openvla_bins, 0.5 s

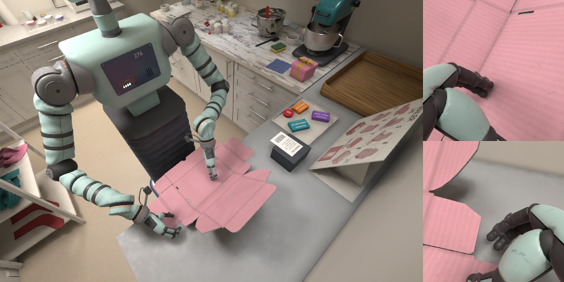R -137 304 732, 58 22 79, 52 64 -56, 43, tips 13 11 104, 18 67 105, 3 65 106. L -9 120 864, 2 56 83, -30 -79 54, 81, tips 13 11 103, 18 -89 104, 3 -87 105. Base. Camera 1676, -7 -60 -79

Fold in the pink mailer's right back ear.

135 131 124 129 144 121 138 128 128 128 128 128 128 129 129 128 128 128 128 128 128 128 255 128 128 128 128 128 128 129 126 128 128 128 128
